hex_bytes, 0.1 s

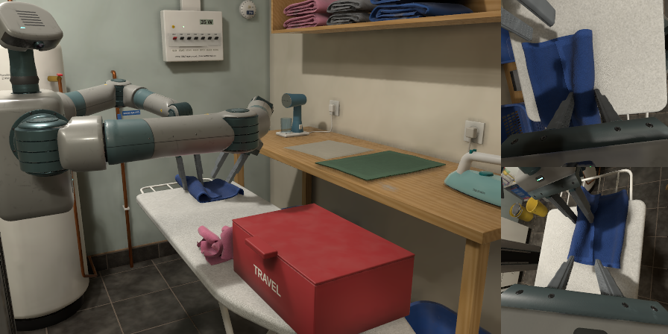R -101 409 1434, -50 86 9, 81 42 42, 51. L -213 467 1536, 14 99 -8, -89 8 -46, 49. Base. Camera 1369, 0 25 97, 100 2 0

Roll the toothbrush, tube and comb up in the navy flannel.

7EB7EC7F47BE80F7E399B8017FC7FA7C97FD7FAA6F800800800
